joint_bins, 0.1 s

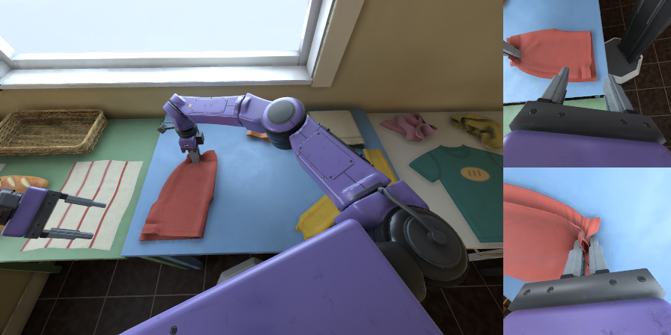R joints 90 0 67 47 86 93 -54, 584 -5 846, -13 5 -99, 93 -35 -14, 13. L joints 98 83 80 111 104 100 -137, 390 262 990, -25 -66 -71, -79 56 -24, 60. Torso joints 731. Base. Head -24 57. Camera 113 -28 1433, 49 -22 -84, -41 -91 0

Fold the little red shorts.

128 128 128 127 129 129 127 22 128 128 128 128 128 128 128 164 128 128 128 128 128 128
